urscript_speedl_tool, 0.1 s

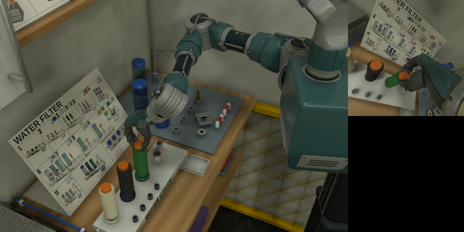R -120 780 815, -3 100 -3, -83 -1 56, 22, tips 15 27 125, 24 64 126, 6 64 125, -10 42 56, -22 42 51. Base. Camera 962, -1 64 77, 100 2 0

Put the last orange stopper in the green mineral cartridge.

speedl(in_tool([-0.001, -0.001, 0.012, 0.00, 0.00, 0.00]), a=5)
rq_move(235)
set_thumb([0.000, 0.000, 0.000])
set_index([0.000, 0.000, 0.000])
set_middle([0.000, 0.000, 0.000])
set_ring([0.000, 0.000, 0.000])
set_little([0.000, 0.000, 0.000])
set_base([0.000, 0.000, 0.00])
